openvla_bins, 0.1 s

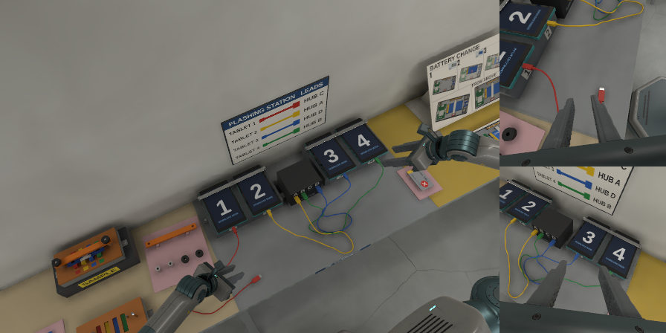R 467 -34 1230, -38 9 92, 66 -67 34, 58. L -48 367 1294, 46 5 89, 75 51 -42, 30. Base. Camera 2179, -11 -53 -84

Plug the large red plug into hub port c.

128 128 128 128 128 128 116 128 135 126 130 134 137 61 128 128 128
